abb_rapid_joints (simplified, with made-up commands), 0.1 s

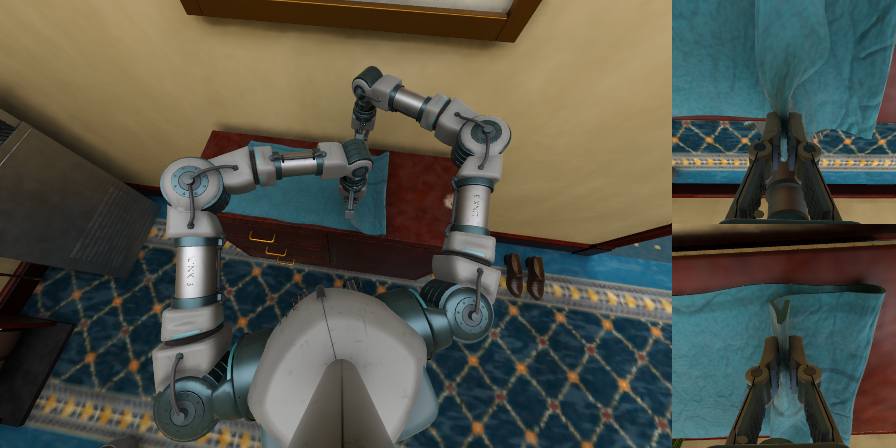R joints 110 35 -110 72 -75 84 -121, 610 -260 945, 0 -1 -100, -42 -91 1, 7. L joints 112 -6 -100 88 108 -78 66, 388 -154 950, 0 -1 -100, -43 -90 1, 5. Torso joints 300. Base. Head -16 68. Camera 92 -22 1578, 36 -10 -93, -28 -96 0
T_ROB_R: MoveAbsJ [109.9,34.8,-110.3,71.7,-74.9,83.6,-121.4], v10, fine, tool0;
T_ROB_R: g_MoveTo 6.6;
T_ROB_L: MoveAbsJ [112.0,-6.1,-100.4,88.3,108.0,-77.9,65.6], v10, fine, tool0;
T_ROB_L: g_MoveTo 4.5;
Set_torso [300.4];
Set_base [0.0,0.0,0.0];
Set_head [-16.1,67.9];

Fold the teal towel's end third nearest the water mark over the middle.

T_ROB_R: MoveAbsJ [107.3,32.2,-110.3,70.2,-75.8,81.4,-120.0], v200, fine, tool0;
T_ROB_R: g_MoveTo 6.3;
T_ROB_L: MoveAbsJ [110.2,-2.6,-102.4,91.6,105.6,-76.2,65.8], v200, fine, tool0;
T_ROB_L: g_MoveTo 0.0;
